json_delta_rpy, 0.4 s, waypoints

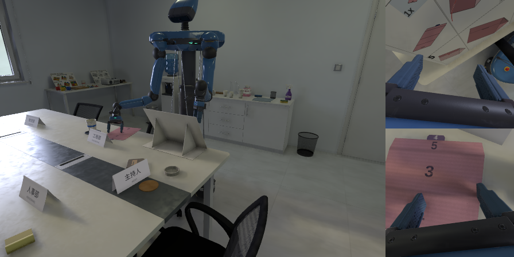R 419 -511 19, 60 13 -79, 21 -98 0, 94. L 600 199 205, 20 -9 -97, -91 -38 -16, 94. Base. Camera 1943 416 614, -93 -17 -33, -18 98 0

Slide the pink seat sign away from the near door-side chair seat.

{"right": {"position": {"x": -9.3, "y": -15.9, "z": -8.0}, "rotation": {"roll": -0.1, "pitch": 1.0, "yaw": 0.5}}, "left": {"position": {"x": 0.9, "y": -1.8, "z": -0.2}, "rotation": {"roll": 0.1, "pitch": 0.1, "yaw": 0.0}}}
